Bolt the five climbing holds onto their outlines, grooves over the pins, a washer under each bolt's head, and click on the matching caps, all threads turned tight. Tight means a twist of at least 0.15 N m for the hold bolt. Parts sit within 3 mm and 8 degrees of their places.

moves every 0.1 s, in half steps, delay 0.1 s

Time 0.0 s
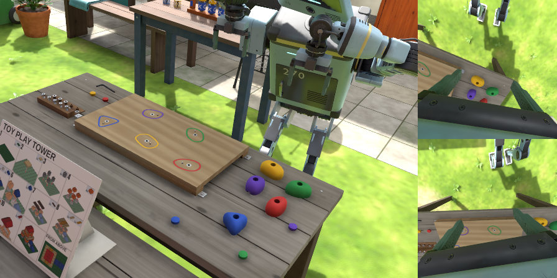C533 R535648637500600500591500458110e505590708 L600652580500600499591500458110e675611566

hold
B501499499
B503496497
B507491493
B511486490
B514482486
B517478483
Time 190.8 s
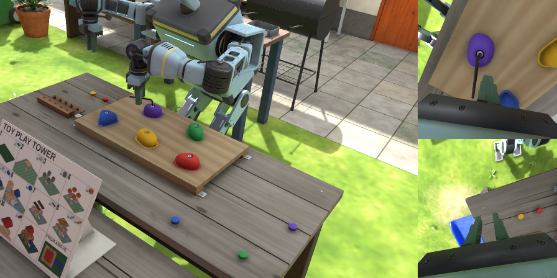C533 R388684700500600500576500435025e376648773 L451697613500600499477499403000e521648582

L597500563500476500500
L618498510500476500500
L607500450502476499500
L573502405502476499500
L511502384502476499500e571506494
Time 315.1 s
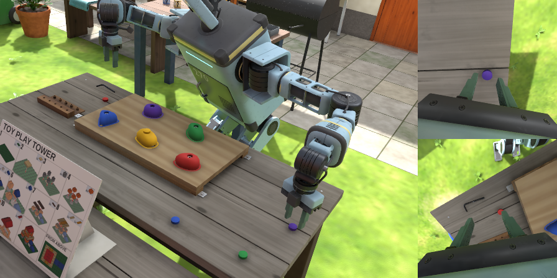C533 R415684668500600499564500423062e413648743 L585713478500600500562500422041e624650545

L500522500
L501514502
L500504500500500500473
hold
hold
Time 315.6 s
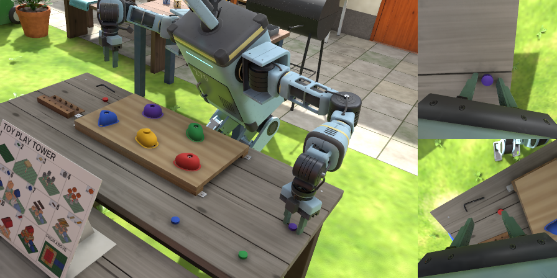C533 R415684668500600499564500423062e413648743 L585717478500600500562500422034e623650544

hold
L500492500
L497448503
L491402510
L469394536e510500509
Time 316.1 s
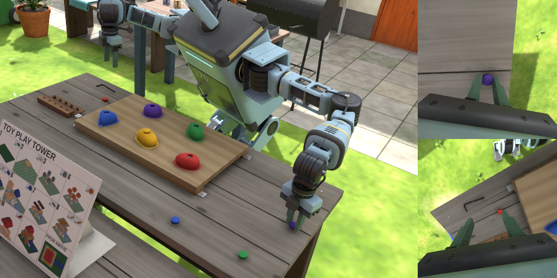C533 R415684668500600499564500423062e413648743 L585710478500600500562500422024e624650545

L445414562
L427438578
L420458587
L416478593
L413494596
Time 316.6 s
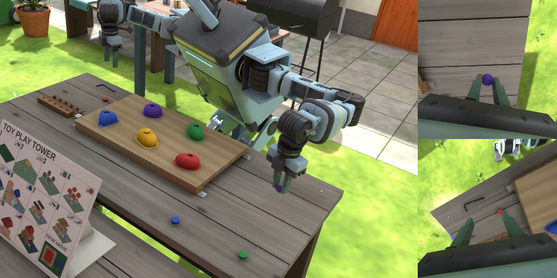C533 R415684668500600499564500423062e413648743 L568691496501600499563499422024e626649547

L410502599e481508479
L408502600
L409500598
L410502599
L410504599
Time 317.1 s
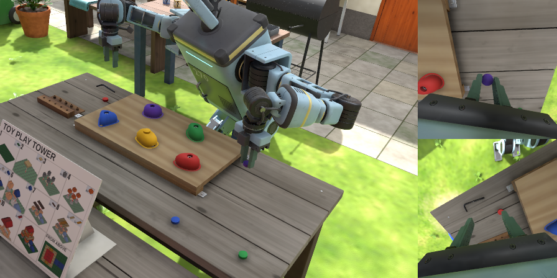C533 R415684668500600499564500423062e413648743 L545691522500600499563499422024e617650539

L410502599
L412502599
L411502597e386504444
L411502597e369502450
L411500597e357500459
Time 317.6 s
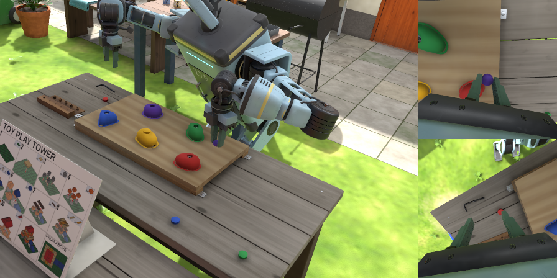C533 R415684668500600500564500423062e413648743 L521691548500600499563499422024e589652524

L411500597e348496473
L411498597
L411500597
L413502596
L412500594
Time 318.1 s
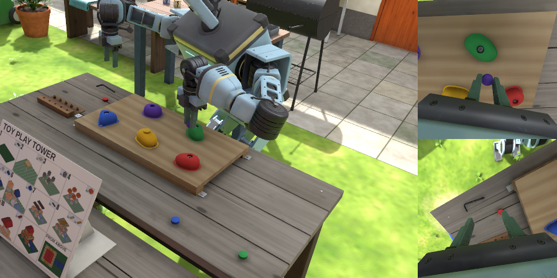C533 R415684668500600500564500423062e413648743 L497691574500600499563499422024e547651522

L410500595e361486546
L412500594
L414498594
L421498584
L431500572
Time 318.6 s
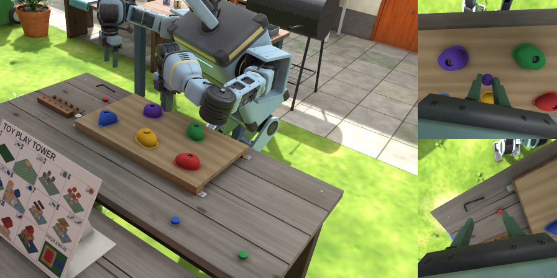C533 R415684668500600500564500423062e413648743 L474691600500600499563499422024e514648538

L445500558
L457500545
L471500531
L483500517
L492500507
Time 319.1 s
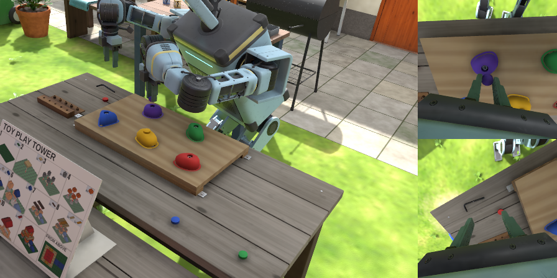C533 R415684668500600499564500423062e413648743 L463691612500600499563499422024e504648548

hold
hold
L508524505
L515544511
L513544510
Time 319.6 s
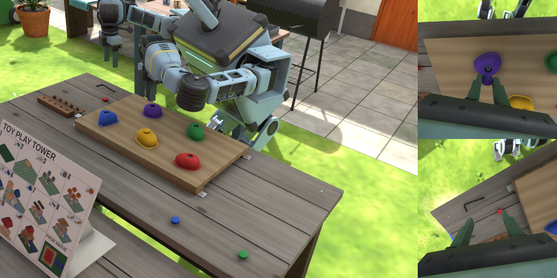C533 R415684668500600499564500423062e413648743 L463695614500600499562499422024e503651548

L504528505e500510500
L500514500
hold
hold
L500508500
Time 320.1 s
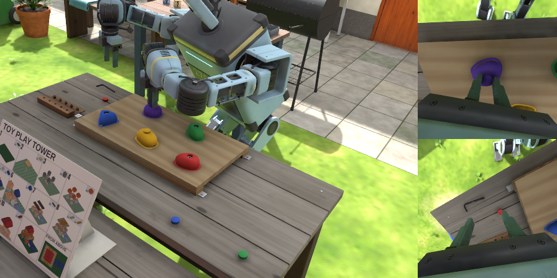C533 R415684668500600499564500423062e413648743 L464699615499600499563500422024e503652548

L500514500
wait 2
L502506499
L502500499
L502498499
L500496500
hold
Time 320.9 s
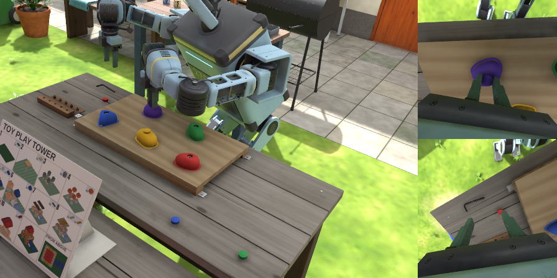C533 R415684668500600499564500423062e413648743 L464700615499600499563500422024e503652548

R500500500
hold
hold
L502496499500500500512
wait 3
L504490481500500500506
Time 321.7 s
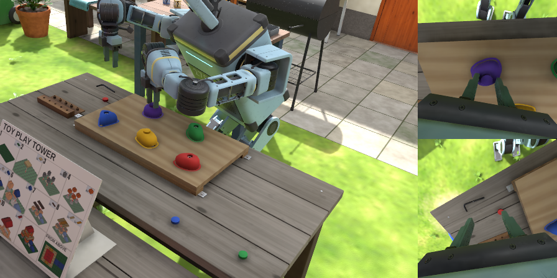C533 R415684668500600499564500423062e413648743 L464699614499600499563500422036e503652548

L512474448
L522470412
L529484388
L531498376e597502430
L532502374e599502440
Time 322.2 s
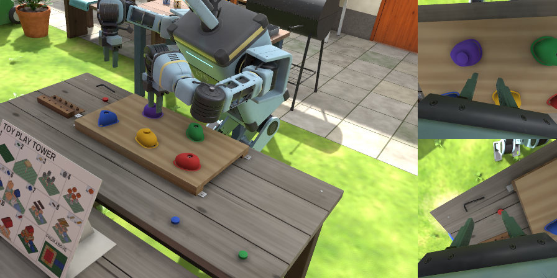C533 R415684668500600499564500423062e413648743 L469694594499600499562500422042e515651537

L530500374e600506448
L531500376e599508457
L530500374e593500468
L530500374
L532500372
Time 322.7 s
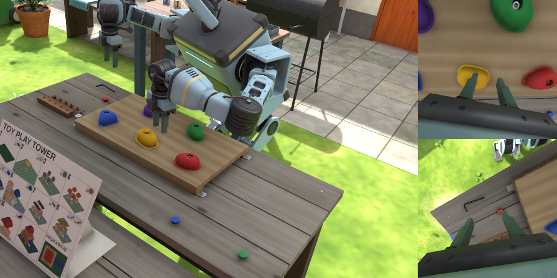C533 R415684668500600499564500423062e413648743 L478694557499600499562500422042e546652523

L532500374
L530500374
L530502374
L530500373e544494498
L530500373e530492499
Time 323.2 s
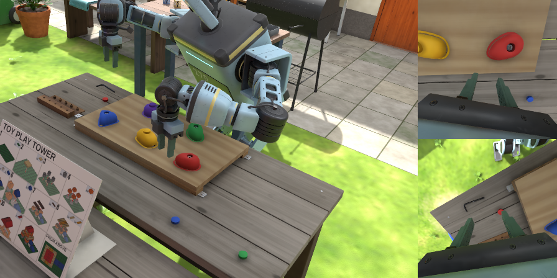C533 R415684668500600499564500423062e413648743 L486695527500600500563500422042e560653521

L530500374e519496499
L531504376e508498499
L528516380e500504500
L526536385e494508500
L524556396
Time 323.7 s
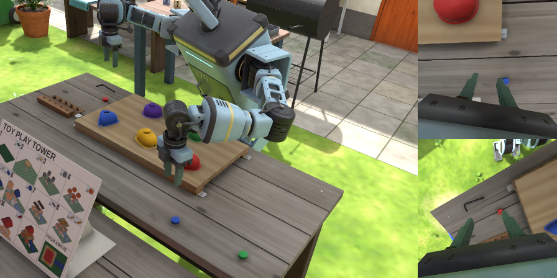C533 R415684668500600499564500423062e413648743 L495698490500600500563500422042e565653520

L519564411
L512558437
L505546470
L499528492
L497512499
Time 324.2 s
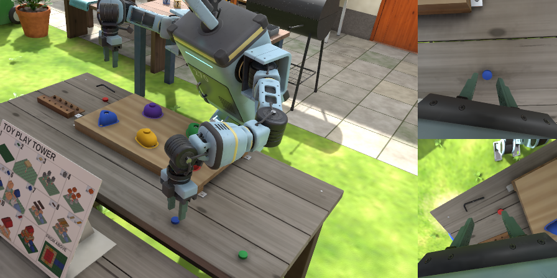C533 R415684668500600499564500423062e413648743 L498711476500600500562500422042e561658521

hold
hold
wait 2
L500514500
L499526498
L499530498
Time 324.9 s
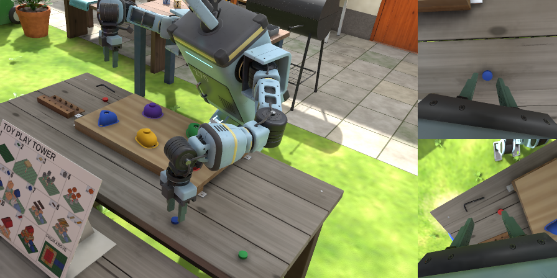C533 R415684668500600499564500423062e413648743 L498713476500600499562499422042e561659521

L497522499
L500512500
L500504500500500500473
hold
hold
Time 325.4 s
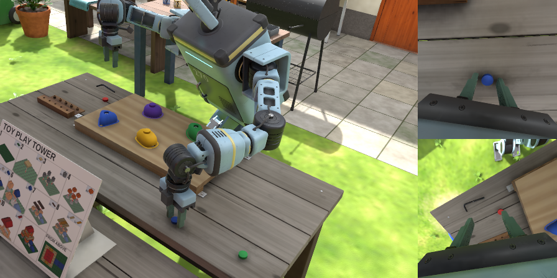C533 R415684668500600499564500423062e413648743 L498717476500600499562499422034e561660521

hold
L500490500
L500446500
L499398503e501452497
L495380508
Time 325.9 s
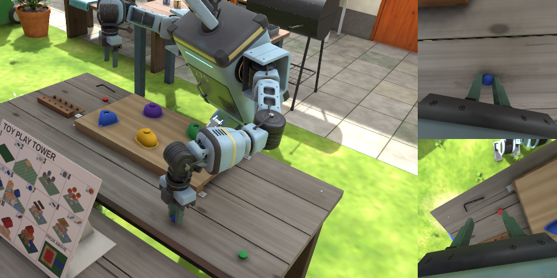C533 R415684668500600499564500423062e413648743 L498710476500600499562500422024e561656521

L487394522
L463436555
L444472586
L431494604
L429500609e467500502
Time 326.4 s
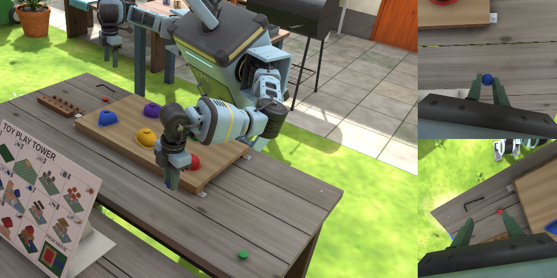C533 R415684668500600499564500423062e413648743 L491691487500600499563499422024e559650521

L427502610e459500505
L427500610e449498507
L427500610e440500511
L428502607e435500515
L428500607e428498519
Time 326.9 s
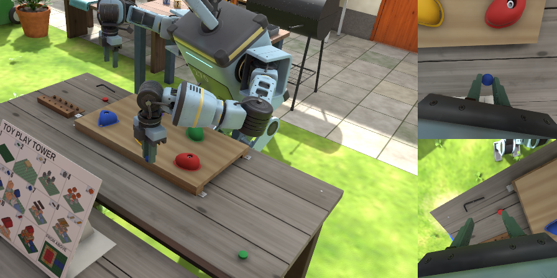C533 R415684668500600499564500423062e413648743 L469691519500600499563499422024e543650523

L429502609502500499500e426500525
L429500609e422498531
L428500607e416496537
L428500607e416496543
L429500609
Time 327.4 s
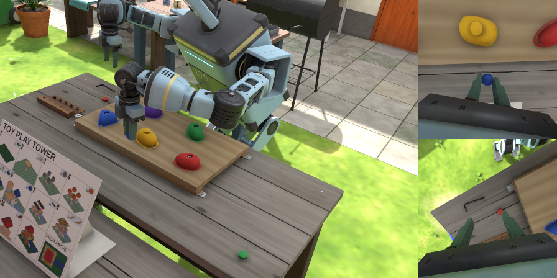C533 R415684668500600500564500423062e413648743 L450691549501600499563499422024e522650533

L428496607
L428500607
L430500607e423492573
L433500603e426490580
L441500590e438492578
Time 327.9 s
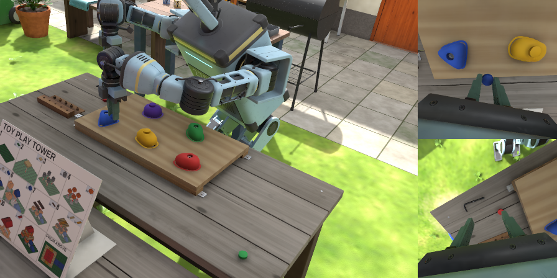C533 R415684668500600500564500423062e413648743 L433691575501600499563499422024e504649547

L451500573
L467502547
L480500527
L492498512
hold
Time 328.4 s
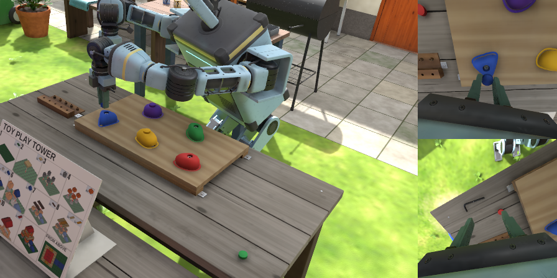C533 R415684668500600500564500423062e413647743 L422691592500600499563499422023e492647563

hold
L507526506
L513548512
L512544508
L503526503
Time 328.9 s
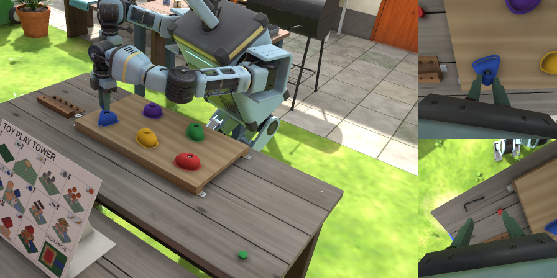C533 R415684668500600499564500423062e413647743 L423696594500600499563499422023e493650562

L501512502
hold
L500502500
hold
L500504500
L500508500
L500514500
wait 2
L500508500
L500502500
L499500498
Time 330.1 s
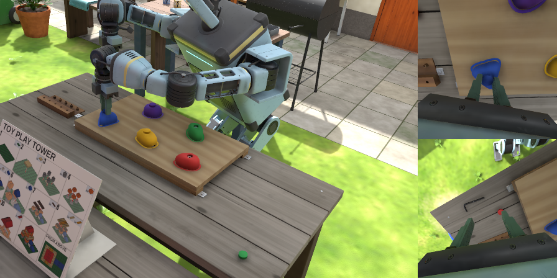C533 R415684668500600499564500423062e413647743 L424699594500600499563500422024e493653562

L499498498
L500498500
hold
hold
hold
L500488500
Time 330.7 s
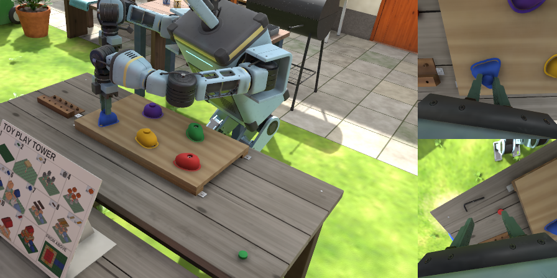C533 R415684668500600499564500423062e413647743 L424699594500600499563499422023e493653562

L500482500
L500494500
L500514500e501500497
L500518500
L500512500
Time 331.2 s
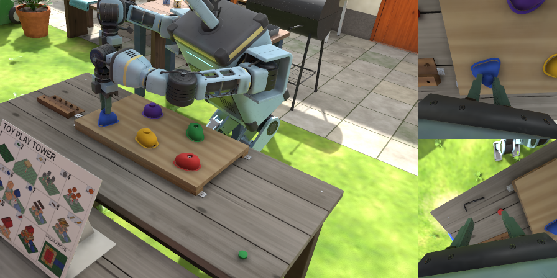C533 R415684668500600499564500423062e413648743 L424699594500600499563499422023e493652561

L500506500
hold
hold
L500506500500500500510
hold
hold
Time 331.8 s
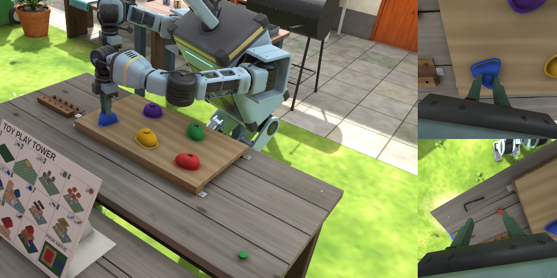C533 R415684668500600499564500423062e413648743 L424700594500600499563499422030e493652561

hold
L500492500
L499476498
L499472498500500500475
L500484500
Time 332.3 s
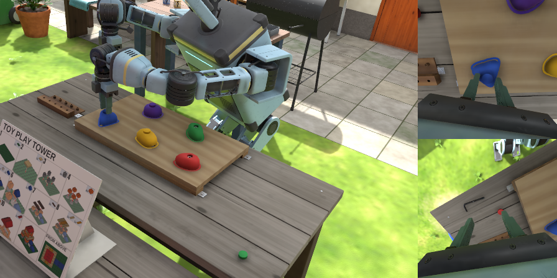C533 R415684668500600499564500423062e413648743 L424697594500600499563500422032e493651561

hold
hold
L500506500
L500516500
L500526500
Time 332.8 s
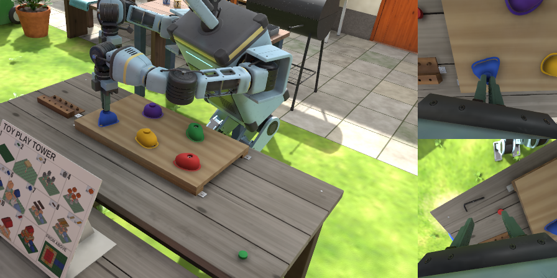C533 R415684668500600499564500423062e413648743 L424697594500600499563500422007e493651562

L500530500
L500536500
hold
L502524499
L502502499
L502492499499500498526
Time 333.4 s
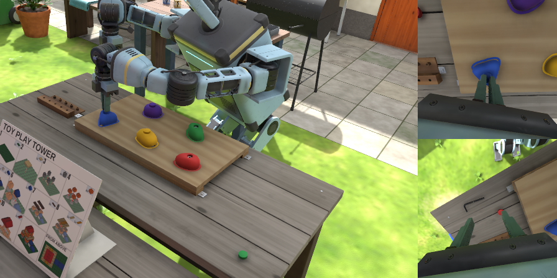C533 R415684668500600499564500423062e413648743 L424697594499600499563500422007e493651561

hold
L500494500
hold
L498506501
L500520500
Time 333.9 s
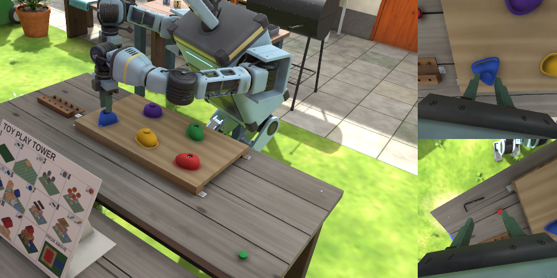C533 R415684668500600499564500423062e413648743 L424696594500600499563499422033e493651562

L500524500
hold
hold
L501500502500500500482
hold
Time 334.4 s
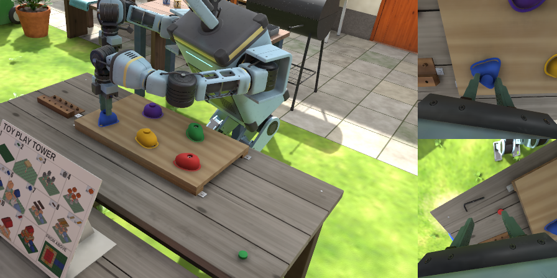C533 R415684668500600499564500423062e413648743 L424699594500600499563499422033e493653562

L500500500
hold
hold
L500498500
L500496500
L500494500
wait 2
L502494499500500500512
hold
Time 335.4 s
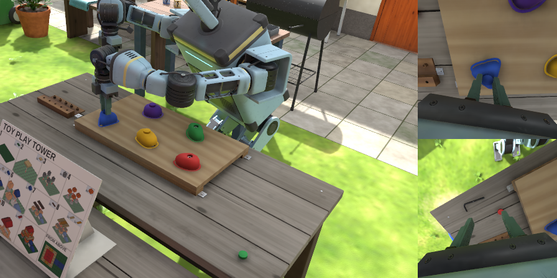C533 R415684668500600499564500423062e413648743 L424699594500600499563499422024e493653562

hold
hold
L506488487500500500506e506488489
L519462467e519476471
L538456438500498500500e537478447
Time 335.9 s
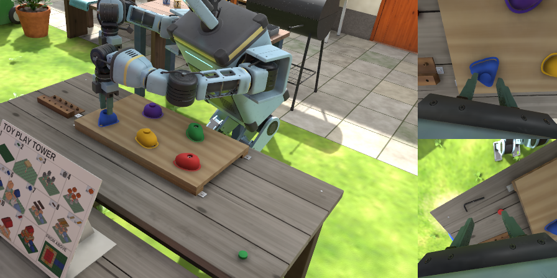C533 R415684668500600499564500423062e413648743 L425695591500600499563499422042e495650559

L556476412502496499500e560492423
L566496395502494499500e571504417
L569500391500494500500e580506419
L568500394500496500500e580504430
L568504394499496498500e579508439
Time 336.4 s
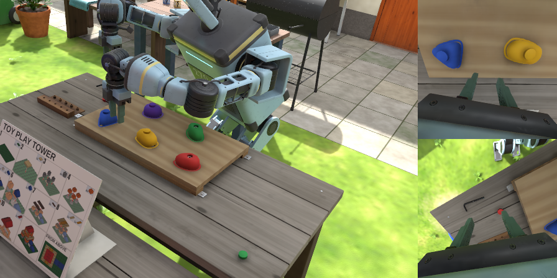C533 R415684668500600499564500423062e413648743 L440692567499600499566500425042e509649542

L566498393499496498500e578502448
L567502392499496498500e579504454
L567500392500494500500e581502460
L568502394500494500500e581502466
L566500395500496500500
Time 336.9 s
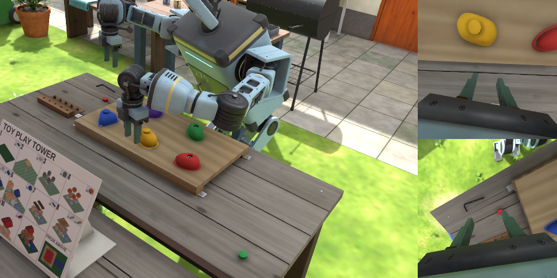C533 R415684668500600499564500423062e413648743 L458692538500600499569500428042e531650528

L566500393499496498500
L567500392499494498500
L567498392500494500500
L567500392500496500500e554494490
L566500393500496500500e545492493
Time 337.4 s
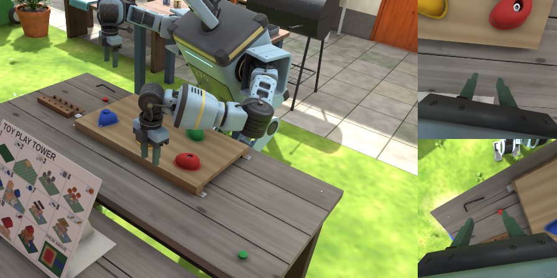C533 R415684668500600499564500423062e413648743 L476692510500600500572500431042e550651522

L566500393498496501500e539496496
L566500393498496501500e529494497
L568502394499494498500
L567498392499494498500
L551500416
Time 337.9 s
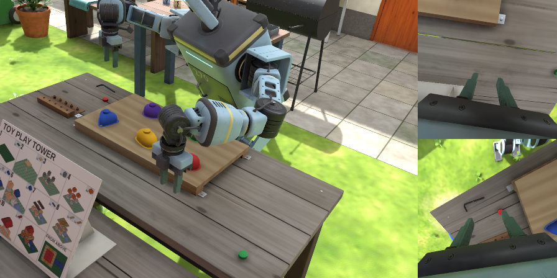C533 R415684668500600499564500423062e413648743 L494692481500600500575500434042e559650521

L525500460
hold
L498498501
hold
hold
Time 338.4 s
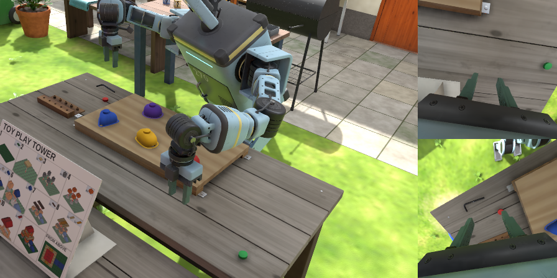C533 R415684668500600499564500423062e413648743 L499692473501600500575499434042e558650521

B500501500
B498506502
B497513504
B495519506
B494525508
B493530509
